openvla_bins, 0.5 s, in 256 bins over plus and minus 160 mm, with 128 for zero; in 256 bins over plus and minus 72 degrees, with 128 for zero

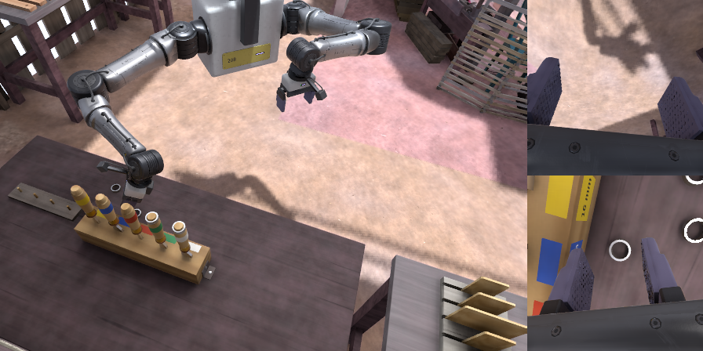R -418 68 1035, -52 57 63, -10 -78 62, 48. L 102 -243 1093, -6 61 79, -89 33 -32, 94. Base. Camera 983, 6 -61 -79

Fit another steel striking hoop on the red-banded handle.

125 148 151 130 122 125 130 128 128 128 128 128 128 255 128 128 128
